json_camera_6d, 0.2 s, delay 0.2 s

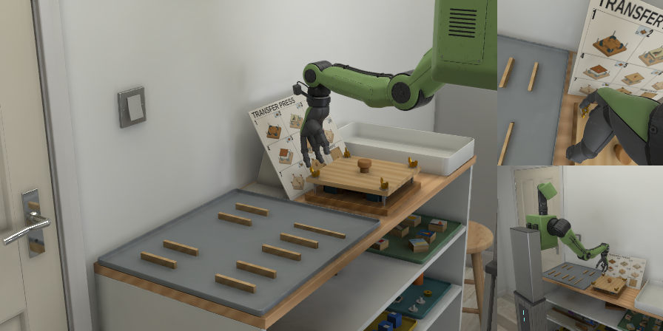R 193 -27 2044, 29 92 -27, -37 36 86, 49, tips 15 8 124, 23 103 124, 6 40 64, -14 90 122. Base. Camera 766, -2 -95 -31
{"arm": {"position": [0.193, -0.027, 2.044], "rotation": [-0.885, 0.148, -0.442, -0.368, 0.361, 0.857], "gripper": 0.049, "thumb": [0.015, 0.008, 0.124], "index": [0.023, 0.103, 0.124], "middle": [0.006, 0.040, 0.064], "ring": [-0.014, 0.090, 0.122]}, "base": [0.000, 0.000, 0.000]}

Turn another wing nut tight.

{"arm": {"position": [0.194, -0.030, 2.043], "rotation": [-0.876, 0.153, -0.458, -0.381, 0.365, 0.850], "gripper": 0.045, "thumb": [0.015, 0.008, 0.124], "index": [0.021, 0.097, 0.125], "middle": [0.005, 0.040, 0.064], "ring": [-0.013, 0.092, 0.122]}, "base": [0.000, 0.000, 0.001]}
